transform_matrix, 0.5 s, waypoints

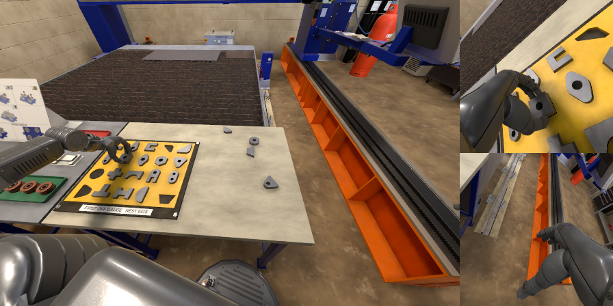R 331 -399 1063, 0 0 -100, 100 0 0, 96, tips 15 -12 123, 21 106 124, 4 106 125, -13 107 122, -28 104 102. L 344 627 894, 0 0 -100, -96 -28 0, 39, tips 15 -19 124, 24 -73 125, 6 -73 125, -10 -42 56, -22 -42 51. Base. Head 20 45. Camera 82 29 1392, 64 24 -73, 34 -94 -1
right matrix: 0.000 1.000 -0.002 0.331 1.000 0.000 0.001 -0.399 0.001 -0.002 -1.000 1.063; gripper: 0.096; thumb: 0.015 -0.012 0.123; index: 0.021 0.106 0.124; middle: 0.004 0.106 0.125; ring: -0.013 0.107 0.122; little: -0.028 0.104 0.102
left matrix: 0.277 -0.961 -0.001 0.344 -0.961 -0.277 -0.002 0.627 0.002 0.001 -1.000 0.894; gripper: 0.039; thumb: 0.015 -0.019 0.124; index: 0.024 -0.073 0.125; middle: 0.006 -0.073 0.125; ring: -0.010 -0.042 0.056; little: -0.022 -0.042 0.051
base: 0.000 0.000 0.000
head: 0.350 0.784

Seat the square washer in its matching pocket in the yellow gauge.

right matrix: 0.000 1.000 -0.002 0.331 1.000 0.000 0.002 -0.399 0.002 -0.002 -1.000 1.063
left matrix: 0.277 -0.961 -0.001 0.344 -0.961 -0.277 -0.002 0.626 0.002 0.001 -1.000 0.890; gripper: 0.025; thumb: 0.015 -0.036 0.121; index: 0.023 -0.065 0.124; middle: 0.006 -0.065 0.123; ring: -0.010 -0.043 0.056; little: -0.022 -0.042 0.050
base: 0.000 0.000 0.001
